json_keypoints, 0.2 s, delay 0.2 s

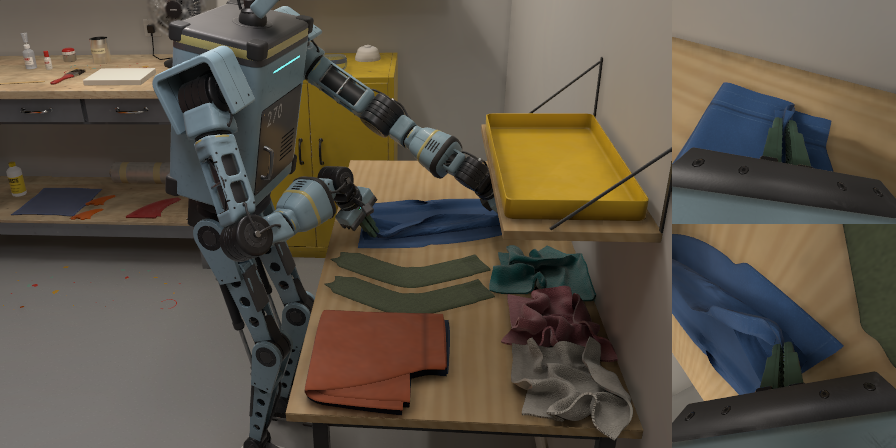R 338 -7 828, 35 39 -85, -33 -80 -50, 3. L 697 207 828, 58 43 -69, 41 -89 -20, 7. Base. Camera 843 -1664 1717, -31 84 -45, 94 33 -4
{"right": {"points": [295.6, -53.7, 930.0, 341.4, 2.3, 833.6, 333.8, -16.4, 821.9]}, "left": {"points": [626.5, 155.9, 910.6, 702.2, 195.2, 825.1, 691.1, 219.2, 830.7]}, "base": [0.0, 0.0, 0.000]}

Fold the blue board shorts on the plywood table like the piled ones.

{"right": {"points": [291.0, -56.0, 939.2, 336.2, -1.3, 841.9, 329.6, -17.4, 831.9]}, "left": {"points": [623.7, 154.6, 916.5, 699.3, 194.1, 831.1, 688.4, 217.8, 836.5]}, "base": [-0.1, 0.1, 0.000]}
